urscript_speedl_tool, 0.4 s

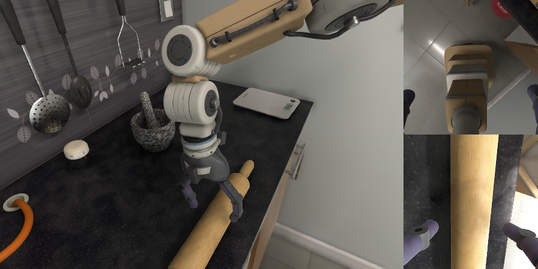R 18 415 325, 15 99 -8, 86 -17 -49, 74, tips 0 -46 145, 0 45 147. L 254 155 141, 0 100 0, -26 0 96, 126, tips 0 75 146, 0 -74 147. Camera 1381, -1 58 81, 100 1 0

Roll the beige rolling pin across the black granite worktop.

speedl(in_tool([0.000, -0.001, 0.073, -0.01, 0.00, 0.00]), a=5) # right
rq_move(104) # right
set_thumb([0.000, 0.000, 0.000]) # right
set_index([0.000, 0.000, 0.000]) # right
speedl(in_tool([0.000, 0.000, 0.000, 0.00, 0.00, 0.00]), a=5) # left
rq_move(0) # left
set_thumb([0.000, 0.000, 0.000]) # left
set_index([0.000, 0.000, 0.000]) # left
